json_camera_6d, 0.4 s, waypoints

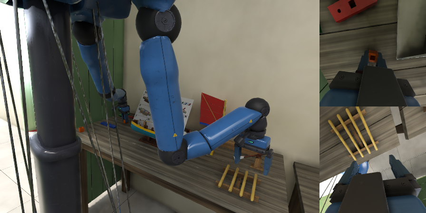R 345 220 692, 6 95 30, 69 18 -71, 94. L -270 108 1455, 8 92 38, 64 24 -73, 25. Base. Camera 529, 7 -96 -26
{"right": {"position": [0.345, 0.220, 0.692], "rotation": [0.724, -0.250, 0.642, 0.686, 0.176, -0.705], "gripper": 0.094}, "left": {"position": [-0.270, 0.108, 1.455], "rotation": [0.762, -0.308, 0.570, 0.642, 0.245, -0.726], "gripper": 0.025}, "base": [0.000, 0.000, 0.000]}

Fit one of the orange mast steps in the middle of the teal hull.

{"right": {"position": [0.345, 0.220, 0.692], "rotation": [0.724, -0.250, 0.642, 0.686, 0.176, -0.705], "gripper": 0.094}, "left": {"position": [-0.267, 0.084, 1.446], "rotation": [0.756, -0.317, 0.573, 0.649, 0.248, -0.720], "gripper": 0.000}, "base": [0.000, 0.000, 0.000]}
